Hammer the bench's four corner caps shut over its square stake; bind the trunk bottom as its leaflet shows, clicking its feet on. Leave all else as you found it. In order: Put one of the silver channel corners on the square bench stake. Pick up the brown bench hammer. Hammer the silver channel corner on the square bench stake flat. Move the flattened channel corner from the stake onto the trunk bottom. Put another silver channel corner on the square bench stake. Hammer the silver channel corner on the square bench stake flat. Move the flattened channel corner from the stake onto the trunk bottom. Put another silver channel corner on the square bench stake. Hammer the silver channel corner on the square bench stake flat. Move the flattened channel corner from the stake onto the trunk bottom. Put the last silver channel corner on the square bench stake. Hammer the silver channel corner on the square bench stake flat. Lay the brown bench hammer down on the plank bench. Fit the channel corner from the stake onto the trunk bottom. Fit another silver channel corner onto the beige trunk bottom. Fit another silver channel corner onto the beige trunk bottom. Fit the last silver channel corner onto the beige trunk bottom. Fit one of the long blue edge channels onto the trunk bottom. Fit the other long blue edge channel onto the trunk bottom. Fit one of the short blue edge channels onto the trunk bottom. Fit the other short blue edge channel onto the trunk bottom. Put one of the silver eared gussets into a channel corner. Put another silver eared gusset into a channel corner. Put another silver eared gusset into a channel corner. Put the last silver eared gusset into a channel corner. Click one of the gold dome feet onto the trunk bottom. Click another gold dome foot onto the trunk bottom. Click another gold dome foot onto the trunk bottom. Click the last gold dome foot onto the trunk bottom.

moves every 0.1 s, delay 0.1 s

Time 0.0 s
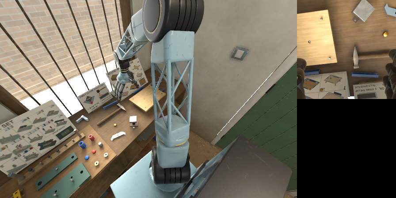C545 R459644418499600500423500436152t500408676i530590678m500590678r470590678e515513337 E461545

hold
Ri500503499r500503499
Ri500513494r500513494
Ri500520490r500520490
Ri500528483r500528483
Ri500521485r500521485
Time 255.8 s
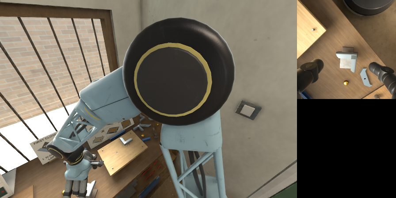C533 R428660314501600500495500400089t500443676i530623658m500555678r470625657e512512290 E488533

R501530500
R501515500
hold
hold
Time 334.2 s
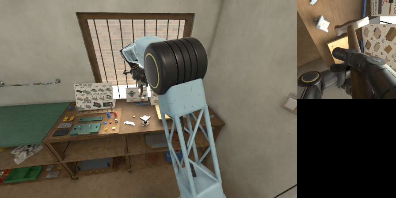C533 R489595451526589538512458590000t500501669i530484670m500519681r470487670e516520319 E488533

B574500499
B572500498
B568500499
B563500499
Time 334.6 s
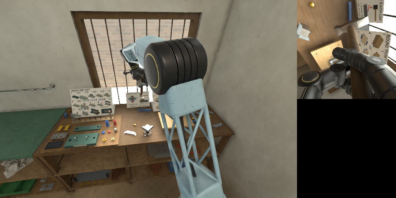C533 R489595451526589538512458590000t500501669i530484670m500519681r470487670e516520318 E488533

B558500499
B552500499
B545500499
B537500499
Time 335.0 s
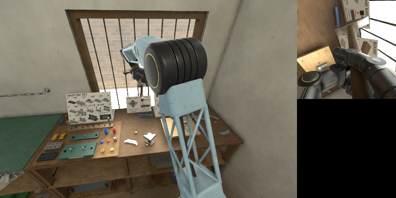C533 R489595451526589538512458590000t500501669i530484670m500519681r470487670e516520318 E488534

B528500499
B519500500
R500497498 B510500500
hold
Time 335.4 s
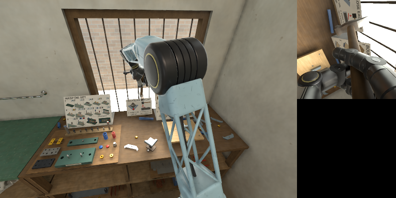C533 R489595451526589538512458590000t500501669i530484670m500519681r470487670e516520318 E488533

hold
hold
hold
R501509494499500500500
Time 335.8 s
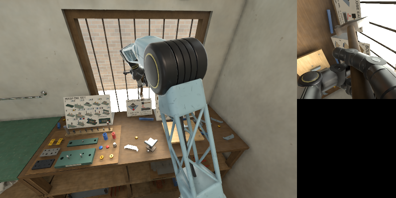C533 R489595451526589538512458590000t500501669i530484670m500519681r470487670e516520318 E488533

R503520487496499499500
R504533481493499498500t500513491i500515508m500477491r500500501
R505539478491499497500
R505544475490499497500
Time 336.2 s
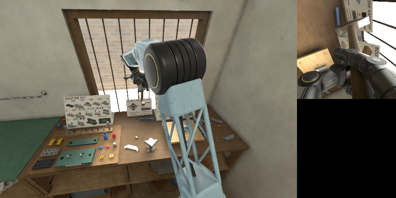C533 R490606445527591531510465593000t500501669i530484670m500519681r470488671e515520319 E488533

R505544475490499497500r500498498
R505543474490499497500
R505543475489499497500
R505543476489498497500r500500501
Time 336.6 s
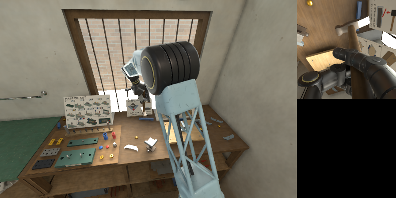C533 R493625435532593517507480598000t500501669i530484670m500519681r470487670e514522322 E488533

R505542478490498497500
R504538482493499498500
R502535489496500499500i500514507r500499499
R500531496
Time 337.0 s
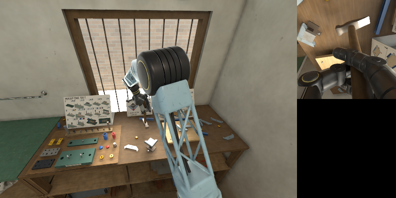C533 R495644426536593505504493600000t500501669i530484670m500520681r470488671e510526328 E488533

R500529499
R500523500
R500517499
R500512499
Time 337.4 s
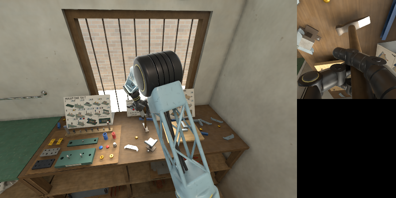C533 R495654426536593505505493600000t500501669i530484670m500520681r470488670e508529331 E488533

R500513499499500500500t500509494i500510505m500482493
R501511501t500503498i500503502m500494498
R500508502t500499500i500501500m500499500r500501500
R500505501m500501500
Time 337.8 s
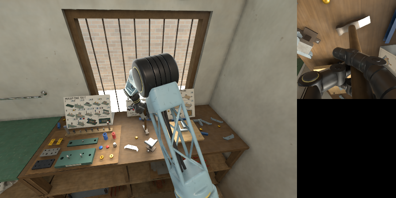C533 R495660426537593503505495600000t500500669i530483670m500520681r470488670e506531334 E488533

R500508501t500499500i500503501r500501500
R500511502i500505502r500501500
R501512502t500498500i500508503m500501499r500503500
R501512501t500490502i500519506m500502498r500513503
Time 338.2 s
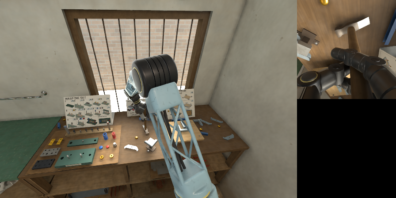C533 R494662427536593504505494600002t500498670i530481667m500523682r470490671e505532336 E488533

R501511501t500480504i500530509m500504497r500528506
R501509501t500473505i500542511m500505496r500528505
R502507501t500491504i500537512m500494497r500522505
R503507502t500497502i500546513m500494497r500516503
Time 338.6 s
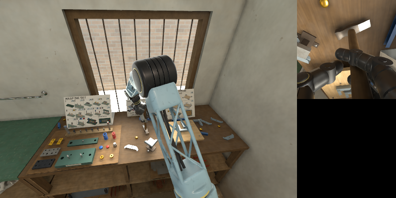C533 R494664427534594503504495600028t500478674i530498670m500529679r470517676e505533337 E488533

Rt500498501i500538505m500496498r500507502
Rt500493500i500534501m500500497r500502500
Rt500490500i500506499m500506498r500502499
Rt500489500i500492499m500510499r500505499
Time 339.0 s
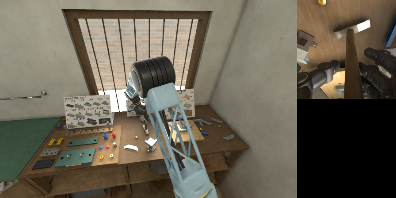C533 R495666427536593504505494600032t500472676i530545678m500528676r470526678e504534337 E488533

Rt500488500i500490500m500513501r500509500
Rt500488500i500499500m500512502r500511500
Rt500488500i500506500m500511502r500511500
Rt500488500i500509500m500510501r500511500
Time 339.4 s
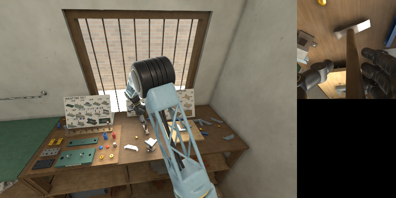C533 R495666427536593504505494600057t500461676i530537678m500540677r470536678e504534337 E488533

Rt500487500i500511500m500511501r500511500
Rt500489500i500510500m500510500r500511500
Rt500493500m500506500
Rt500498500m500501500r500504500
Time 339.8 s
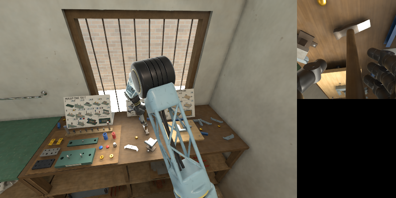C533 R495666427536593504505494600082t500447676i530549678m500553678r470549678e504534337 E488533

Rm500499500
Rm500498500
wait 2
R500496501
R500491501
R500485502
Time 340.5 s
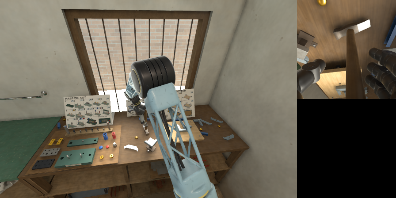C533 R495665427536593504505494600083t500446676i530551678m500552678r470551678e504534337 E488533

R500482503
R500478504
R500475504500500501500
R500471504499500505500
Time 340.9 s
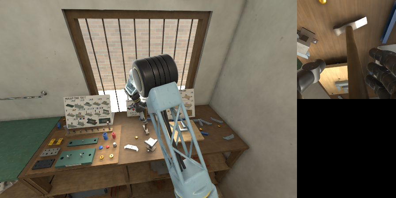C533 R495657429536593504505494600083t500446676i530551678m500552678r470551678e507531334 E488533

R500467504499500510500
R499463504499500514500
R498459504498500516500
R498459504498500516500
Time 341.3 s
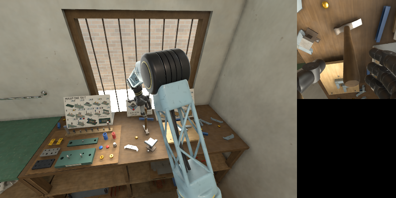C533 R494645430525597503505495600083t500446676i530551678m500552678r470551678e514527331 E488533

R499462504498500515500
R499470503499501512500
R499478502499501509500
R499489502499500505500
